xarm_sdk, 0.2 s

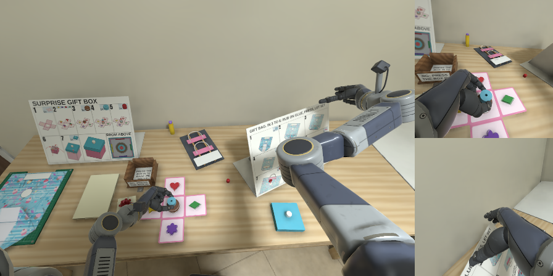R 712 -425 1093, 62 54 -57, 65 -76 0, 96, tips 15 -12 123, 21 106 124, 4 106 125, -13 107 122, -28 104 102. L 400 157 813, 15 -69 -71, -98 -21 0, 14, tips 15 -27 124, 15 -66 125, 7 -45 63, -10 -43 55, -22 -41 50. Base. Camera 113 3 1471, 69 4 -73, 5 -100 0
right.set_servo_cartesian([711.6, -425.3, 1093.1, 180.0, -55.1, 40.8])
right.set_gripper_position(850)
right.move_thumb(15.0, -12.1, 123.1)
right.move_index(21.1, 105.7, 124.2)
right.move_middle(4.0, 106.3, 125.3)
right.move_ring(-12.5, 106.7, 121.6)
right.move_little(-28.2, 104.4, 102.2)
left.set_servo_cartesian([399.7, 157.2, 812.7, -179.7, -44.9, -78.3])
left.set_gripper_position(120)
left.move_thumb(15.0, -27.0, 123.8)
left.move_index(14.8, -66.3, 124.9)
left.move_middle(6.8, -44.7, 62.8)
left.move_ring(-9.7, -43.4, 55.4)
left.move_little(-21.8, -41.4, 50.5)
base.move(0.0, 0.0, 0.0)

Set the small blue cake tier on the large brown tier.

right.set_servo_cartesian([711.7, -425.0, 1093.1, 180.0, -55.1, 40.8])
right.move_thumb(14.9, -12.0, 123.1)
right.move_index(21.1, 105.6, 124.3)
left.set_servo_cartesian([399.6, 156.9, 799.3, -179.6, -44.9, -78.2])
left.set_gripper_position(0)
left.move_thumb(16.2, -41.4, 119.9)
left.move_index(17.4, -53.0, 121.5)
left.move_middle(6.8, -44.7, 62.7)
left.move_ring(-9.8, -42.7, 55.6)
left.move_little(-21.5, -41.5, 50.5)
base.move(-0.2, 0.2, 0.0)
